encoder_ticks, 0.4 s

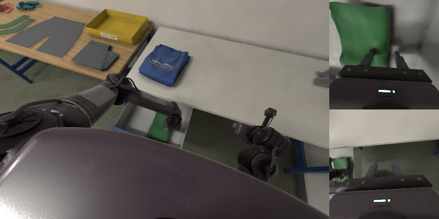R joints -26 -7 0 137 15 -77 -20, 413 -237 960, 55 0 -84, 0 -100 0, 40. L joints 56 14 -116 69 -47 -29 144, 405 84 668, 14 9 -99, 0 -100 -9, 60. Torso joints 807. Base. Head 20 62. Camera 114 22 1498, 44 16 -88, 34 -94 0
1752,1973,2046,3605,2222,1171,1817,40,2686,2203,734,2829,1518,1717,3691,60,807,0,0,2048,2275,2754

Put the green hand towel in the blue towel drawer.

1751,1971,2046,3604,2221,1174,1815,40,2723,2257,739,2920,1537,1733,3701,60,808,0,0,2048,2274,2754
